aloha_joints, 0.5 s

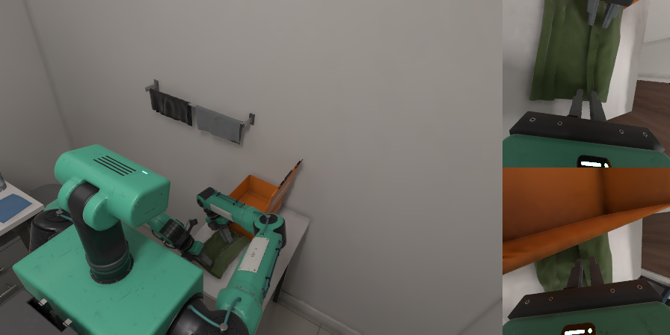R joints 80 -7 -108 64 80 -102 77, 576 29 34, -3 -55 -84, -5 -83 55, 14. L joints 67 43 -104 126 -145 45 -77, 435 36 33, 28 -54 -79, -6 -83 55, 14. Torso joints 654. Base. Camera -138 -368 1063, 72 33 -61, 49 -87 10
[1.176, 0.745, -1.819, 2.205, -2.525, 0.788, -1.352, 0.13, 1.393, -0.116, -1.893, 1.123, 1.403, -1.788, 1.349, 0.13, 0.654, 0.000, 0.000, 0.000]

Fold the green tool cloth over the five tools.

[1.269, 0.767, -1.851, 2.240, -2.415, 0.877, -1.418, 0.15, 1.401, -0.108, -1.831, 1.147, 1.402, -1.737, 1.361, 0.16, 0.654, 0.000, 0.000, 0.000]
